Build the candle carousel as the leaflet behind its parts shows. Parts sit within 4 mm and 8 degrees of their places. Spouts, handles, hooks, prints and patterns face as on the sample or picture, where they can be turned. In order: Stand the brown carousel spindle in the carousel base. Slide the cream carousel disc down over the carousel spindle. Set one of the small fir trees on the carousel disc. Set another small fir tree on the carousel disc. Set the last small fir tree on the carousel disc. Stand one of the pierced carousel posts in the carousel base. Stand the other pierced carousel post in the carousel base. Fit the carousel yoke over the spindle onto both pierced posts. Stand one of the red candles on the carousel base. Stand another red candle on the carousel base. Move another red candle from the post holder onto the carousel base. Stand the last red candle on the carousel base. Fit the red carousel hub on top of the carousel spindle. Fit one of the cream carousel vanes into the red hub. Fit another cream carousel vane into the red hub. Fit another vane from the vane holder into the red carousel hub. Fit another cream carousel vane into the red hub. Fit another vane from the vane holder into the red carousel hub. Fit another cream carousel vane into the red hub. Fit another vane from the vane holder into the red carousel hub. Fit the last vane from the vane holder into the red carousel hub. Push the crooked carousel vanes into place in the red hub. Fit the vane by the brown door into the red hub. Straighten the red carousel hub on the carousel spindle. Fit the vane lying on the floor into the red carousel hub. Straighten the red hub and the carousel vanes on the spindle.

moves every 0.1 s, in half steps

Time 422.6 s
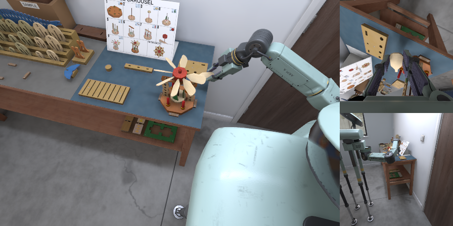C559 R552642387458586528507534406032e644620316

R487458494528474503500
R486456494529472505500
R488458495527474506500
R487458494528474508500
R487458494526474510500e503542495
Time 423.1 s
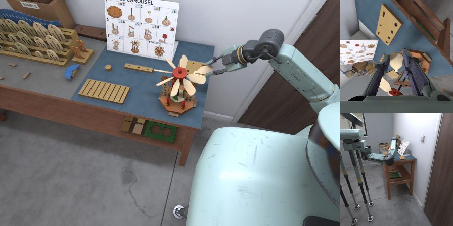C559 R549631385447576538526558423032e646625313

R487458494526474510500
R480462490525476511500
R470464485520478510500
R467474481513484508500
R472490484
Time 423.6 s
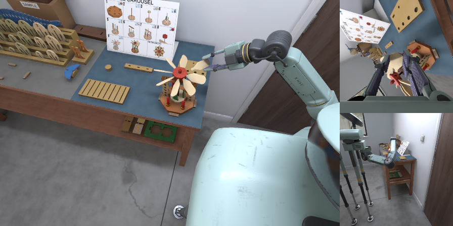C559 R543621382433563540534574442032e646633314

R479498488
R487500494500500500500
R495500497
hold
hold
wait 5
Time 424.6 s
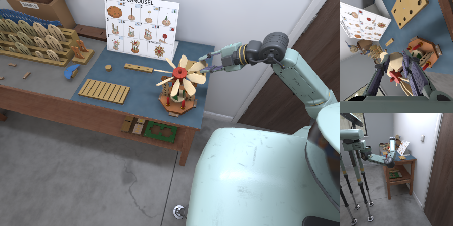C559 R540621380432562540534574442032e645632315

R494500500503498501500
R489500499504498501500
R489500497504498501500
R490500495
R492500494
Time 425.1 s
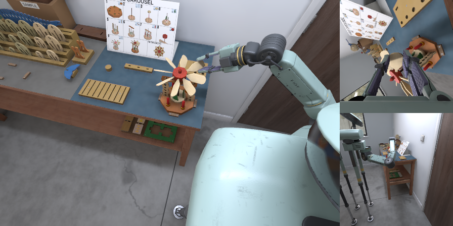C559 R538621379431561540534576445032e645633315

R492500496
R495500497
hold
R497500499
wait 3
R501500502
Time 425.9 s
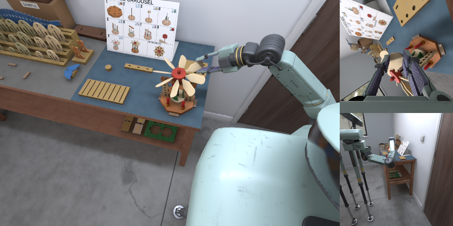C559 R537621379431561540535576445032e645632316

R503498501
hold
R500498500
R496500499
R495500497
